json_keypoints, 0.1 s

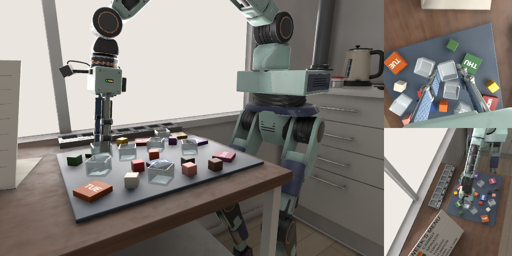R 650 -103 66, 12 -2 -99, -15 -99 0, 43. Base. Camera 868 475 235, -66 -72 -23, -74 68 0
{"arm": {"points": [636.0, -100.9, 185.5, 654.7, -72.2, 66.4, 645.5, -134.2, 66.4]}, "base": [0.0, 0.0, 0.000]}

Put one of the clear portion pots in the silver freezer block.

{"arm": {"points": [636.7, -109.7, 209.6, 654.5, -85.7, 90.4, 646.7, -138.1, 90.5]}, "base": [-0.1, 0.0, 0.000]}
